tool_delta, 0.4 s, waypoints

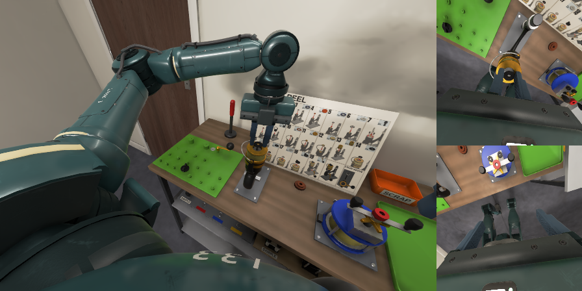R 296 166 52, 0 100 0, 80 0 -60, 110. L 110 254 321, 0 100 0, 97 0 -24, 23. Base. Head 37 40. Camera 483, 0 64 77, 100 0 0

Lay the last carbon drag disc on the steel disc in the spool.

R500500500 L500500509500500500496 B500500500 E499500
